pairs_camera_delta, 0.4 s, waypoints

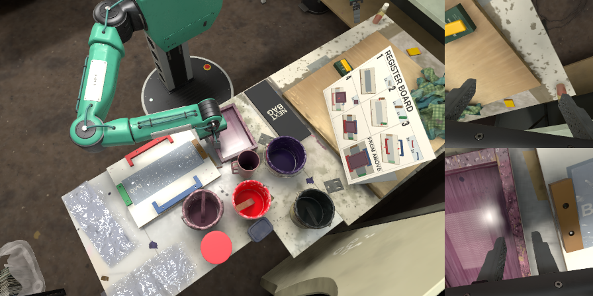R -42 -43 1108, 0 35 94, -91 40 -15, 34. L 545 -569 1138, 41 38 83, 12 -93 36, 110. Base. Camera 1056, 1 -37 -93

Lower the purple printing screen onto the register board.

R: position x=+0 y=+7 z=+17 rotation rx=-0.2 ry=+0.0 rz=+0.2 | L: position x=+0 y=+0 z=+0 rotation rx=+0.0 ry=+0.0 rz=+0.0 | base forward=+0 left=+0 turn_left=+0.0
